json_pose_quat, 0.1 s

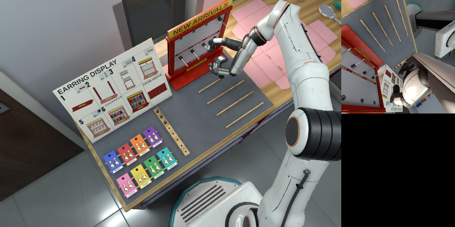R 631 -220 277, 72 57 -40, -61 24 -75, 21, tips 24 36 155, 24 97 156, 9 62 105, -14 57 94, -30 55 85. Base. Camera 259 200 1096, 30 -20 -93, -56 -83 0
{"arm": {"position": [0.631, -0.220, 0.277], "rotation": [0.543, -0.611, 0.571, -0.080], "gripper": 0.021, "thumb": [0.024, 0.036, 0.155], "index": [0.024, 0.097, 0.156], "middle": [0.009, 0.062, 0.105], "ring": [-0.014, 0.057, 0.094], "little": [-0.030, 0.055, 0.085]}, "base": [0.000, 0.000, 0.000]}

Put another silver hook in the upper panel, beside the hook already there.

{"arm": {"position": [0.619, -0.189, 0.263], "rotation": [0.492, -0.693, 0.523, -0.067], "gripper": 0.022, "middle": [0.008, 0.061, 0.105], "little": [-0.031, 0.056, 0.084]}}
